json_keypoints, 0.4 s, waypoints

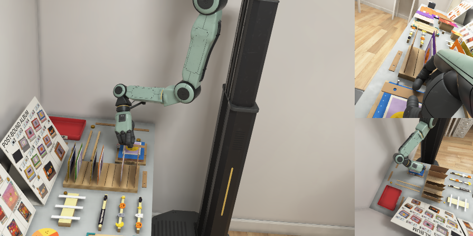R 338 -18 69, -29 9 -95, 15 99 5, 6, tips 22 38 129, 24 72 131, 8 55 76, -14 52 68. Base. Camera 326 1595 1071, -10 -88 -46, -99 5 12
{"arm": {"points": [373.1, -29.2, 183.4, 336.4, -31.2, 68.5, 340.3, -5.4, 69.7], "thumb": [22.3, 37.8, 129.0], "index": [24.2, 71.5, 130.7], "middle": [8.4, 54.6, 75.9], "ring": [-13.6, 52.2, 67.7]}, "base": [0.0, 0.0, 0.000]}

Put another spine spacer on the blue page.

{"arm": {"points": [370.9, -59.1, 153.7, 336.3, -63.4, 38.4, 339.3, -43.6, 38.5], "thumb": [23.3, 43.2, 126.4], "index": [25.2, 66.1, 128.1], "middle": [8.4, 54.2, 76.1], "ring": [-13.6, 51.3, 67.9]}, "base": [0.3, 0.0, 0.000]}
